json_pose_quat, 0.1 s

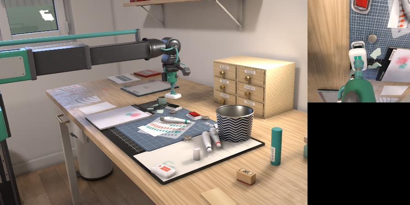R 102 836 67, 0 0 -100, 32 -95 0, 0. Camera 1117 198 415, -84 45 -30, 50 87 -8
{"arm": {"position": [0.102, 0.836, 0.067], "rotation": [0.000, 0.987, 0.161, 0.000], "gripper": 0.000}}

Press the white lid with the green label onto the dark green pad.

{"arm": {"position": [0.102, 0.836, 0.039]}}
